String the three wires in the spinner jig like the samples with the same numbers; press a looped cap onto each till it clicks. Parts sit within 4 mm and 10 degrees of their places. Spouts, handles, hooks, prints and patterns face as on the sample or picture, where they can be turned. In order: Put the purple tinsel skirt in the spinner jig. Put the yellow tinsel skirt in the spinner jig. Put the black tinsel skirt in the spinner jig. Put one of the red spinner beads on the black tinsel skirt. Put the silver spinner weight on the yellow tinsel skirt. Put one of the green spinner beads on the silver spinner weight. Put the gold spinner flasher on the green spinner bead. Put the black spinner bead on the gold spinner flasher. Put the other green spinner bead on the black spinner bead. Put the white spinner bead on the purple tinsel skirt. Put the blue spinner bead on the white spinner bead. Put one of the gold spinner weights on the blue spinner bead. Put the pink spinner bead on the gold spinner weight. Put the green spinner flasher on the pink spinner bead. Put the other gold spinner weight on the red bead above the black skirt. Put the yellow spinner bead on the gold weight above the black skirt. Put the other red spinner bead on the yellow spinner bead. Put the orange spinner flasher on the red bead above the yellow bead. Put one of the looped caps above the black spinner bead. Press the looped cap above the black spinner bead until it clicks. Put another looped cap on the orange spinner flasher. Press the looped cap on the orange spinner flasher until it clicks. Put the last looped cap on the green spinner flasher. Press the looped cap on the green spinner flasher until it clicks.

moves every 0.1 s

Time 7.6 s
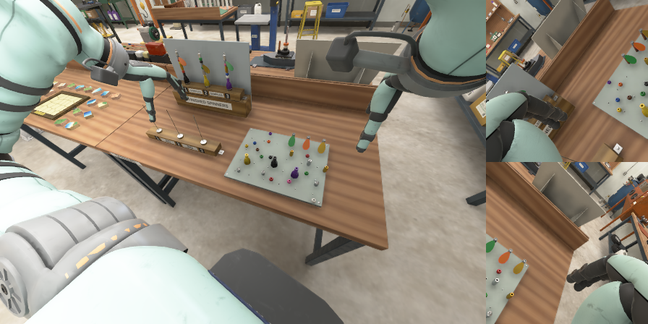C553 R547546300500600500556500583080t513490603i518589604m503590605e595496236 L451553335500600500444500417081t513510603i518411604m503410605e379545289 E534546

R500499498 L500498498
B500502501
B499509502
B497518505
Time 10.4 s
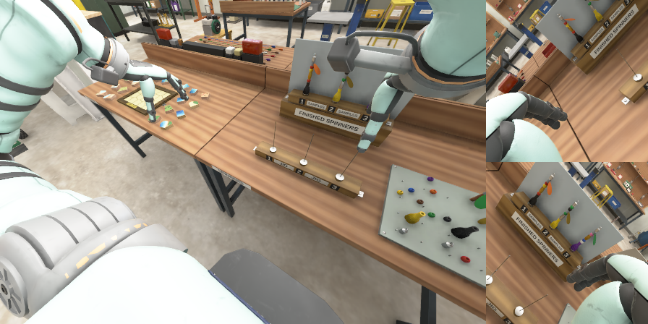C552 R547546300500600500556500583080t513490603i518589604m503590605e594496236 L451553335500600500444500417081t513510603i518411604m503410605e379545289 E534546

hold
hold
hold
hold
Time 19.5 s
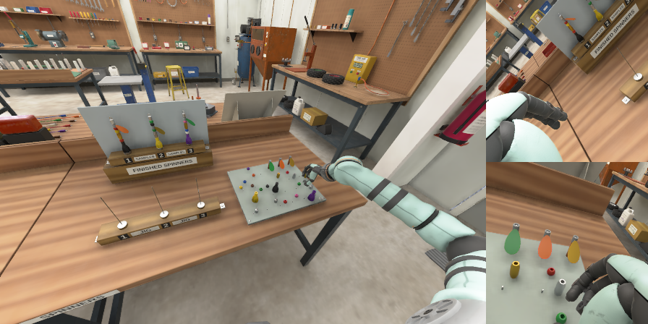C540 R570619369458591507518500598016t514518591i514557591m505537563e621580278 L386558248500600500534500406081t513510603i518411604m503410605e380550163 E480532

R511490490500503500500t501509497i501492497m500500497
R521494482500507500500t500501500i500499500m500499500
R526502477500508500500t500499501i499504501m500500501e513497472
R526510478500509500500i499505502
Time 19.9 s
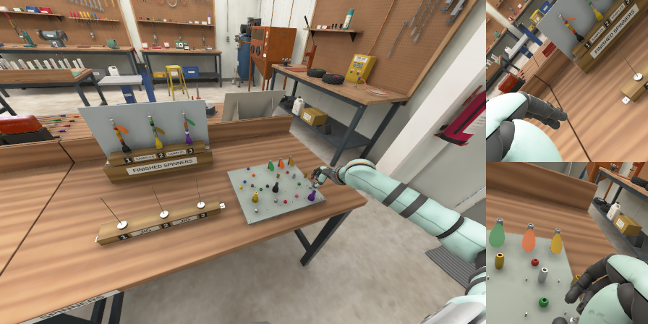C539 R578617363459591511526500597011t514522590i515555591m505536562e626577270 L386558248500600500534500406081t513510603i518411604m503410605e380550163 E480532

R521513482500508500500
R514511488500505500500
R508506494
R503501497500501500500
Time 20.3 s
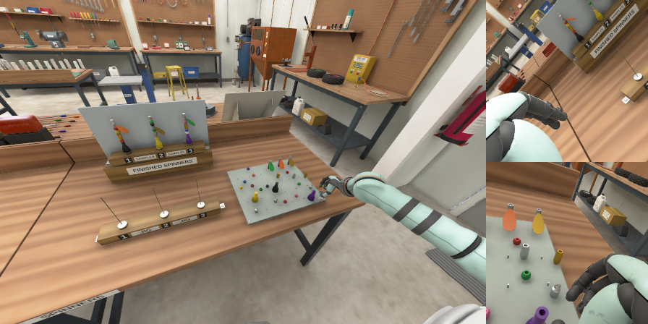C539 R584623358460591514534500594013t514521590i514558592m505537562e627579263 L386558249500600500534500406081t513510603i518411604m503410605e380550163 E480532

hold
hold
R496500501
R491504503
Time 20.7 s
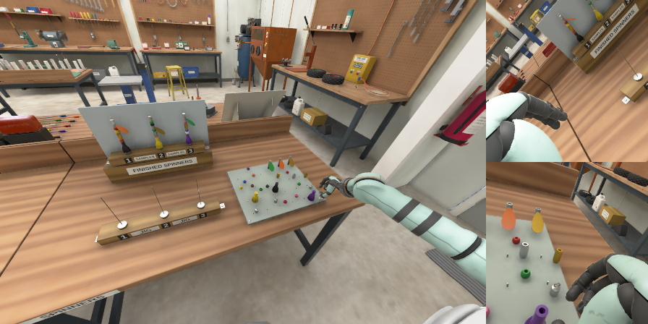C539 R584623358460591515534500594013t514521590i514558592m505537562e627580263 L386558249500600500534500406081t513510603i518411604m503410605e380550163 E480532

R489509504
R490512503
R494511501
R499508500
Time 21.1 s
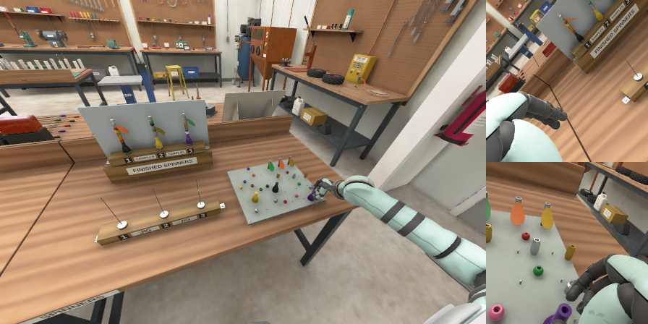C540 R580628359460591514534500594013t514521590i514558592m505537562e624584265 L386558248500600500534500406081t513510603i518411604m503410605e380550163 E480532

R500504499
hold
hold
hold
R501498499t501505500i501495500
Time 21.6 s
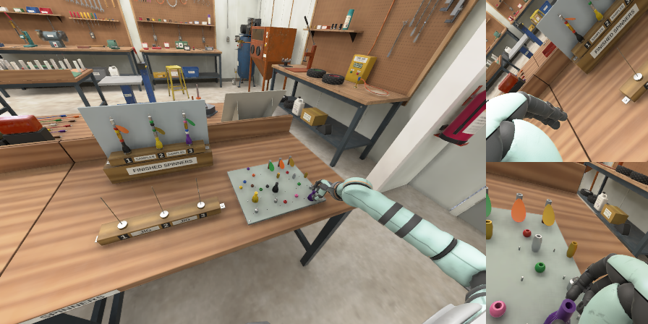C539 R580630359460591514534500594013t514521590i514558592m505537562e624586265 L386558249500600500534500406081t513510603i518411604m503410605e380550163 E480532

hold
R501498499i501495500
Rt500502500i500495500
Ri500495500
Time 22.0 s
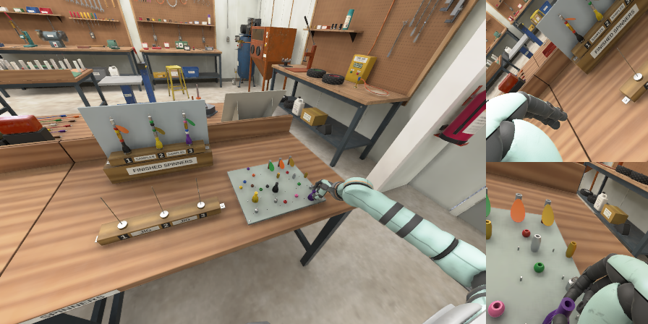C539 R580630359460591514534500594005t515526591i515551592m505537562e624585265 L386558248500600500534500406081t513510603i518411604m503410605e380550163 E480532

Rt500502500i500495500
Rt500503500i501495500
Rt500500499i500499499
Rt500502498i500497497m500500498
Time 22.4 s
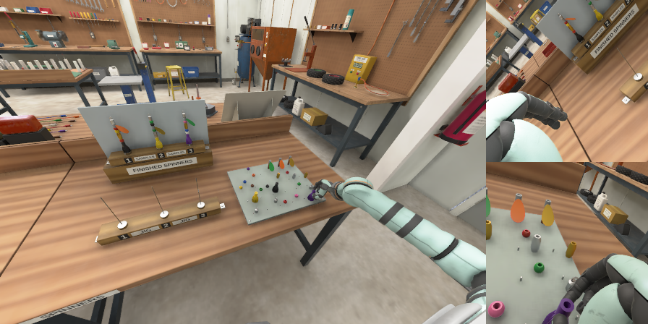C539 R580629359460591514534500594004t514526591i515548592m505537562e624585265 L386558248500600500534500406081t513510603i518411604m503410605e380550163 E480532

Rt501503498i501496497m500500497
Rt501505498i501495498
Rm500500497
hold
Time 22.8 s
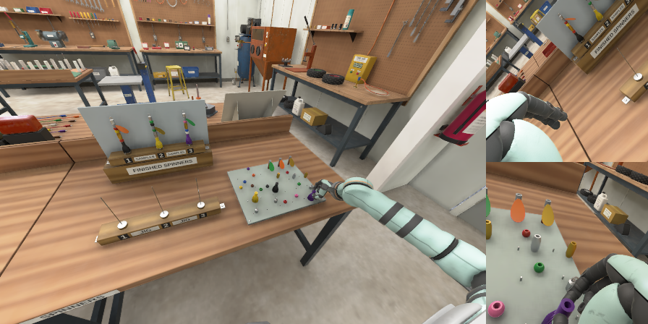C539 R580630359460591514534500594003t515526590i516548592m505537559e624585265 L386558248500600500534500406081t513510603i518411604m503410605e380550163 E480532

Rm500500497
hold
hold
Rm500500498
hold
hold
Rm500501498
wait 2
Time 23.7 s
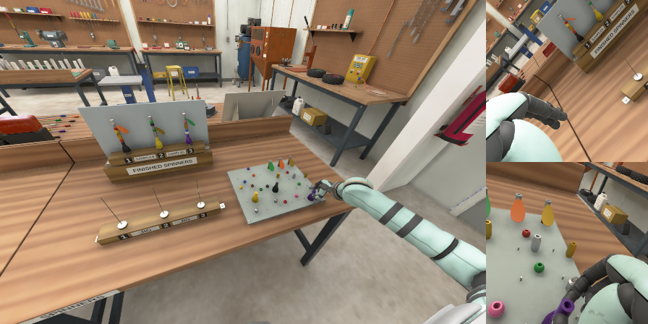C539 R580630359460591514534500594004t515526590i516548592m505538553e624585265 L386558248500600500534500406081t513510603i518411604m503410605e380550163 E480532

R500492499
R500484499
R499474499
R495466499500499500500
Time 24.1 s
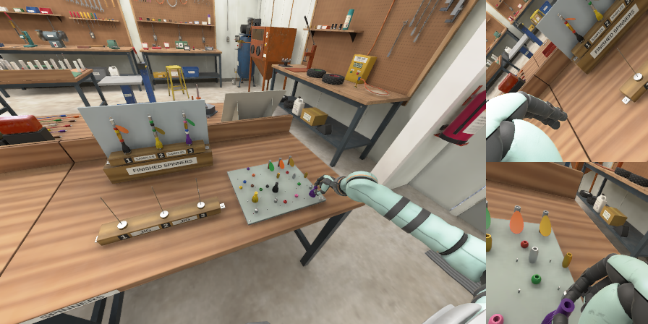C539 R579621359460591514534500594004t515526590i516548592m505538553e625581266 L386558248500600500534500406081t513510603i518411604m503410605e380550163 E480532

R482465497500496500500
R467467495500492499500
R457472494500490499500
R452477493500489500500
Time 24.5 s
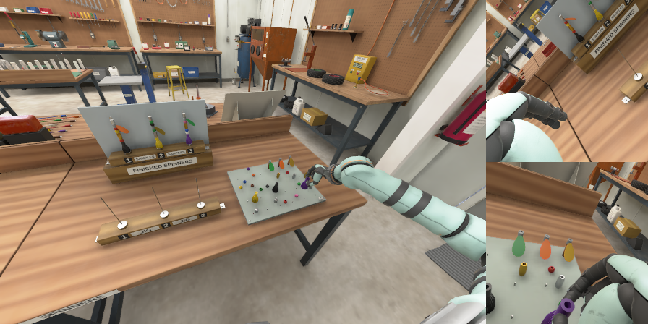C539 R564609357460591510523500597004t515526590i516548592m505538553e626573272 L386558249500600500534500406081t513510603i518411604m503410605e380550163 E480532

R451480493500489501500
R451480493500488500500
R451480493500488500500
R451480493500489500500e479505531
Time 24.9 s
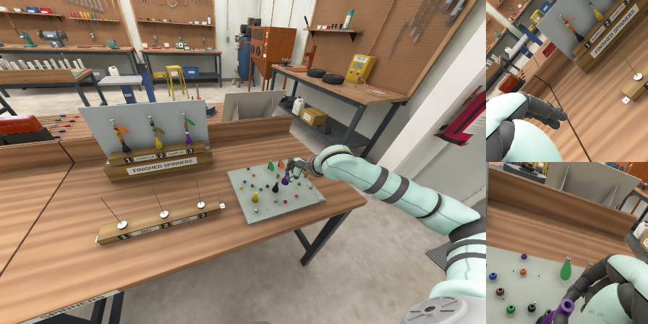C539 R542600354460591503506499600004t515526590i516548592m505538553e620571284 L386558248500600500534500406081t513510603i518411604m503410605e380550163 E480532

R451480493500489500500e475507532
R450479493500488501500e472505532
R450479493500488501500e469504532
R451480493500489500500e466503532
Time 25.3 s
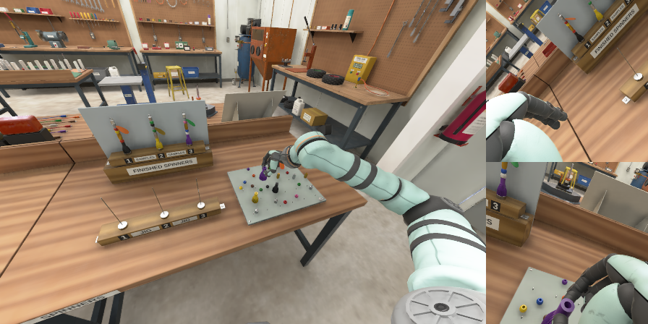C539 R520592351460592496488500599004t515526590i516548592m505538553e608574299 L386558249500600500534500406081t513510603i518411604m503410605e380550163 E480532

R451480493500489500500e463502531
R451480493500489500500
R451480493500489500500
R451480493500488501500
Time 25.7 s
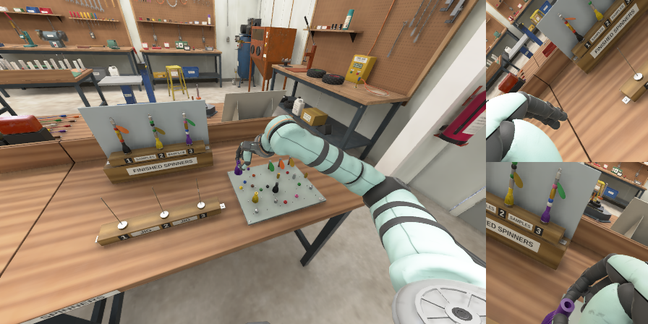C539 R498584348462592489472500596004t515526590i516548592m505538553e591573312 L386558248500600500534500406081t513510603i518411604m503410605e381550163 E480532

R452482493500489501500
R453485493500489500500
R459493494500490500500
R467501495500492501500e468508506
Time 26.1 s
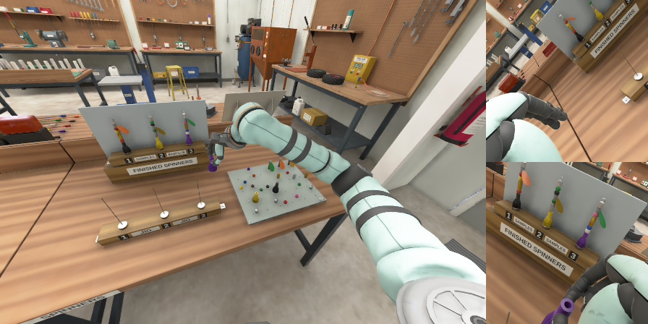C539 R478580346465592482457501590004t515526590i516548592m505538553e573571319 L386558248500600500534500406081t513510603i518411604m503410605e381550163 E480532

R479506496501495501500
R489507498501497501500
R496503499
hold
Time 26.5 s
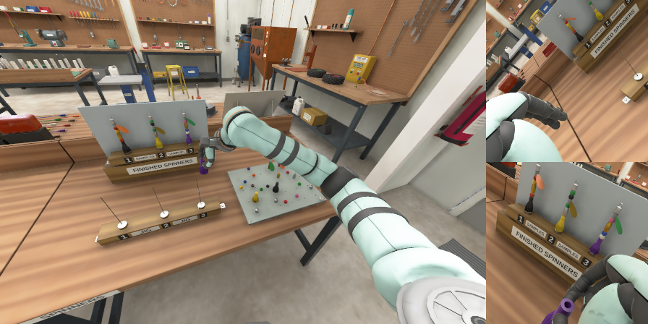C540 R473582345465592482453500588004t515526590i516548592m505538553e566573320 L386558248500600500534500406081t513510603i518411604m503410605e381550163 E480532

hold
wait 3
R503499500
hold
hold
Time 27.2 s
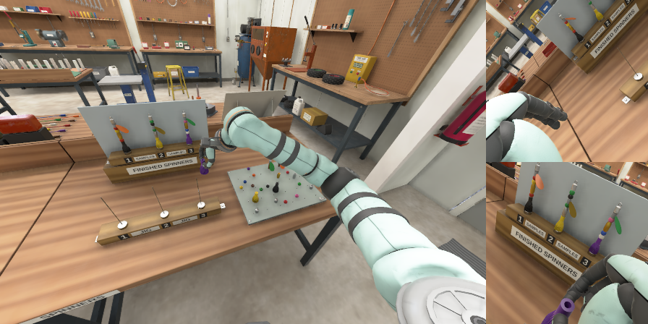C540 R473582345465592482453500588004t515526590i516548592m505538553e567574320 L386558248501600500534500406081t513510603i518411604m503410605e381550163 E480532

hold
R498500497
R494501495
R491501494
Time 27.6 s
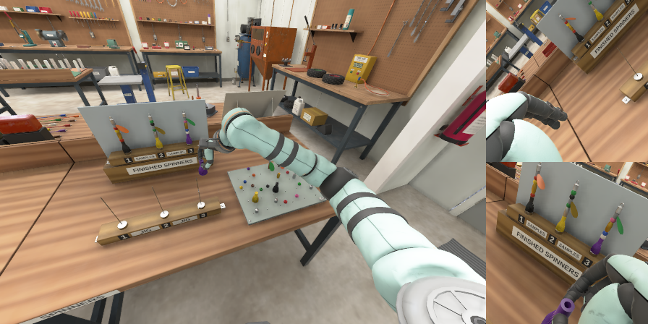C540 R472583344465592482453500588004t515526590i516548592m505538553e566574320 L386558248500600500534500406081t513510603i518411604m503410605e381550163 E480532

R489502493
R491501494
R494501495
hold
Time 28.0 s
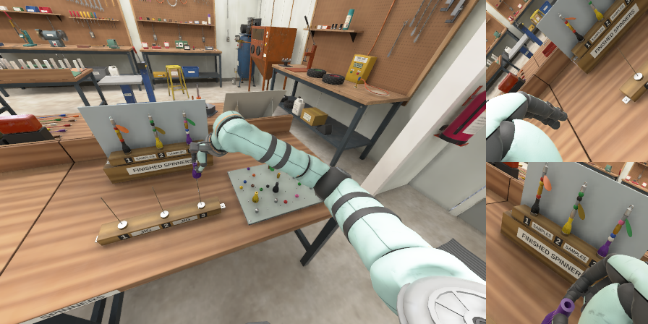C540 R468584342465592482453500588004t515526590i516548592m505538553e562574320 L386558248501600500534500406081t513510603i518411604m503410605e381550163 E480532

R500499499
R501498499
hold
R502499499
R502502499
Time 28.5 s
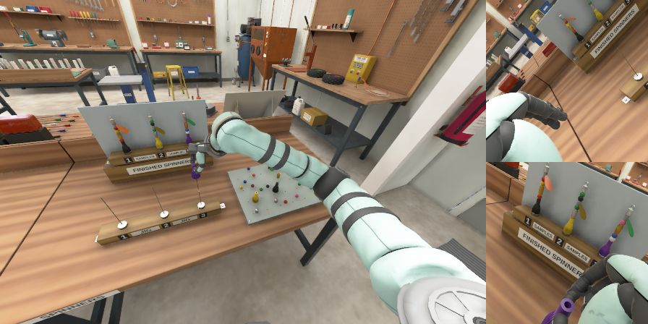C540 R467584341465592482453500588004t515526590i516548592m505538553e562575320 L386558248501600500534500406081t513510603i518411604m503410605e381550163 E480532

R501505499
R501506500
R502508500
R502514499
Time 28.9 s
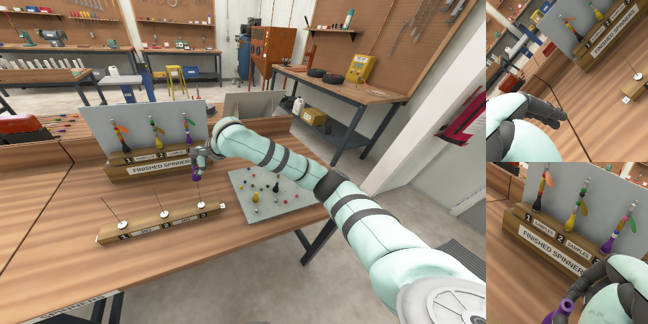C540 R467588342465592482453500588004t515526590i516548592m505538553e562577319 L386558248501600500534500406081t513510603i518411604m503410605e381550163 E480532

R501521498
R501529498
R501535499
R502537500
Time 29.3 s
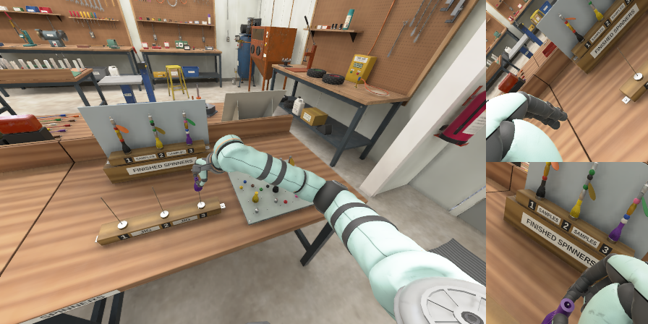C540 R467601341465592482453500588004t515526590i516548592m505538553e564585316 L386558248501600500534500406081t513510603i518411604m503410605e381550163 E480532

R502537500
R501535499
R501532499
R501523499
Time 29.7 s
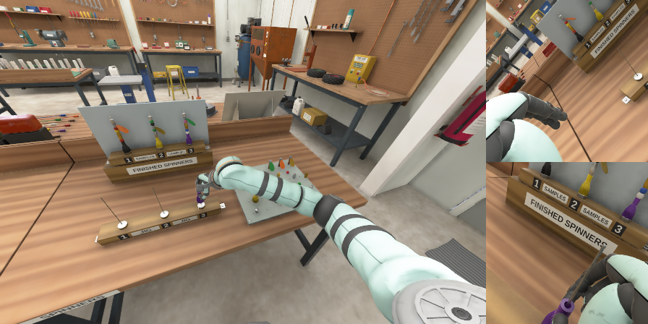C540 R467617341465592482453500588003t515526590i516547592m505538553e565593311 L386558248501600500534500406081t513510603i518411604m503410605e381550163 E480532

R501514499
R502506499
hold
hold
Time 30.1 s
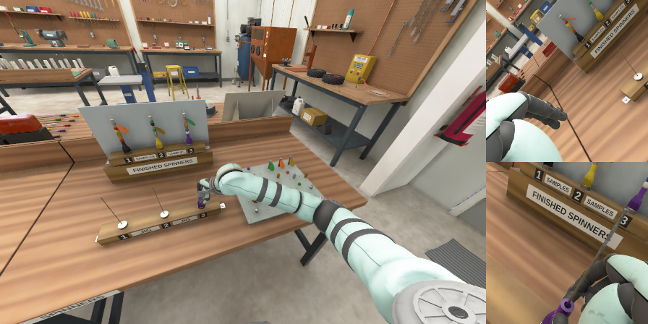C540 R467621341465592482453500588003t515526590i516547592m505538553e565595310 L386558248501600500534500406081t513510603i518411604m503410605e381550163 E480532

hold
Rt500503499i500498499
R501497500t500500499i500499500
Rt500499500i500501500
R502497500t500498500i500502500
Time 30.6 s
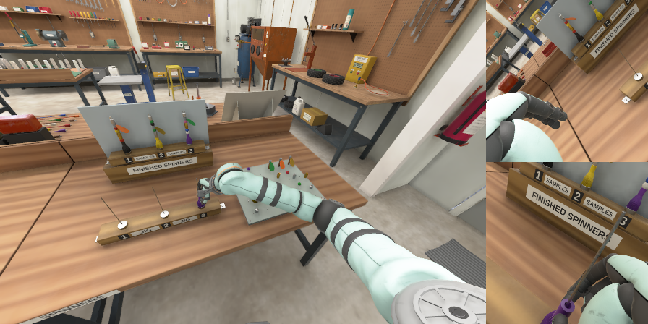C540 R467621341465592482453500588004t515526590i515548592m505538553e565595310 L386558248501600500534500406081t513510603i518411604m503410605e381550163 E480532

R505496501t500497500i500503499
R510494504t500497500i500503500
R519492507500501500500t499494501i499508500m500499503
R527490510500502500500t500497500m500499506
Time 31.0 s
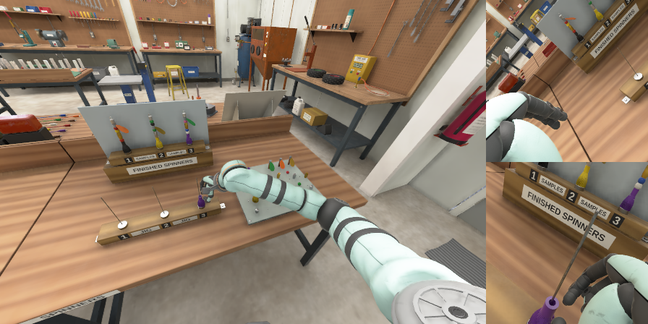C540 R472619343465592482454500589011t514522590i515553592m505537554e569594310 L386558248501600500534500406081t513510603i518411604m503410605e381550163 E480532

R536491510499506501500t500499500m500499506
R543494509499509501500m500500505
R548496509500512500500m500500504
R549497508500513500500i500501500
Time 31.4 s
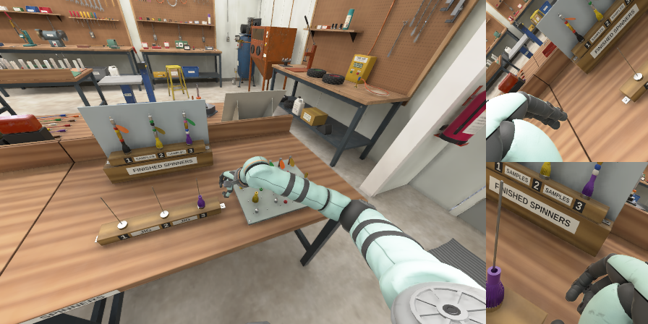C540 R490616348462592486466500594014t514520590i514557592m505536561e583591307 L386558248501600500534500406081t513510603i518411604m503410605e381550163 E480532

R548498508500513501500
R548500508500513501500
R547502507500513500500e530496480
R545505507499512500500
